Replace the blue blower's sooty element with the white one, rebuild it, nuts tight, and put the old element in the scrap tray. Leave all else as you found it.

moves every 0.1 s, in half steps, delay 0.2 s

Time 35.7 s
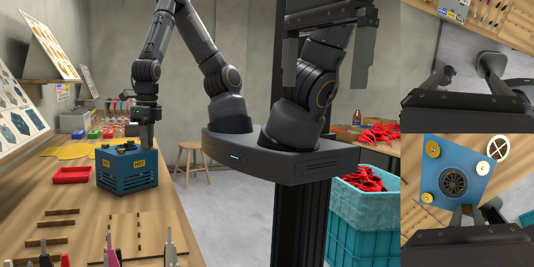C509 R457551479500600500525500597024e473429522 L542501359500600500452500588110e588421420

R503498503500388500500
R503498503500390500500
R503498503500390500500
R503498503500390500500
R501498503500388500500e477518523
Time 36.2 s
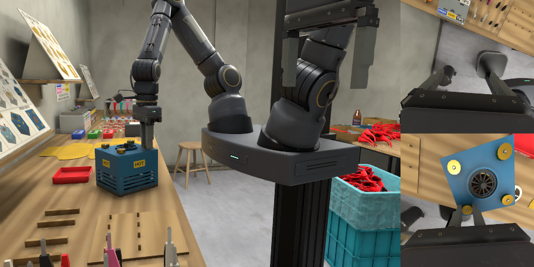C509 R457551478500600500434500575024e468432527 L542501359500600500452500588110e588421420

R501498504500388500500
R501498504500388500500
R501498504500390500500
R501500504500390500500
R501500504499388502500
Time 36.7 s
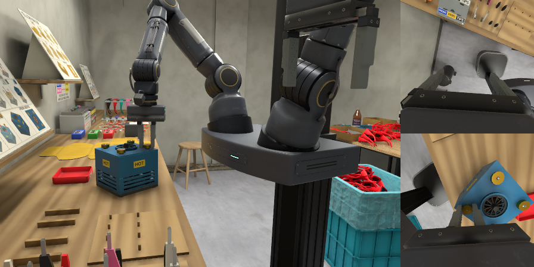C509 R457551478500600499401500487024e463436533 L542501359500600500452500588110e588421420

R501500504499390502500e480522520
R501500504499388502500
R501500504499390502500
R499500504499412502510
R499500504500456500508
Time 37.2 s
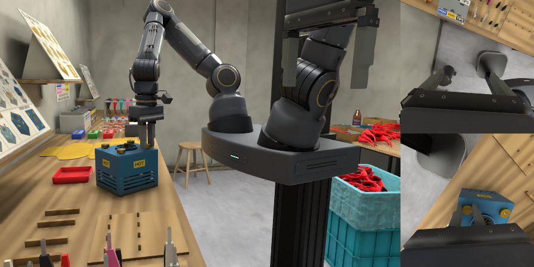C509 R457551478501600500457500410024e458441538 L542501359500600500452500588110e588421420

R499500504500486500500
hold
hold
R502498501
R502498501499524502500
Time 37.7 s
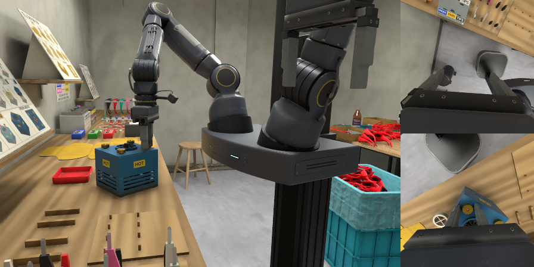C509 R457551479501600500485500401032e457443540 L542501359500600500452500588110e588421420

R502498501500566500500
R502500501500598500500
R502500501500610500500e514484484
R502498501500612500500
R502498501500612500500
